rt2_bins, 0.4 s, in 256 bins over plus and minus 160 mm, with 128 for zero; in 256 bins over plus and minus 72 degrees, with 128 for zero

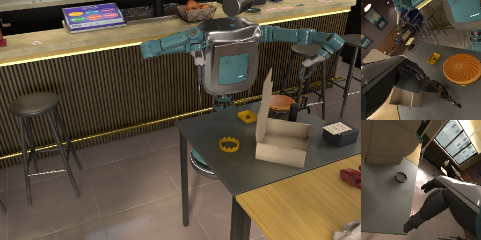R 424 -331 271, 0 0 -100, 97 -26 0, 96, tips 15 -12 123, 21 106 124, 4 106 125. L 604 188 250, 0 -1 -100, 20 98 -1, 5, tips 29 -46 119, 24 -66 125, 7 -66 125. Base. Camera 1997 -937 997, -83 26 -50, 31 95 -3

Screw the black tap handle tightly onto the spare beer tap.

0 128 128 128 128 128 128 0 128 128 128 128 128 128 128 128 128 128 128 128 128 127 167 132 122 140 128 128 128 128 128 127 128 128 128 128
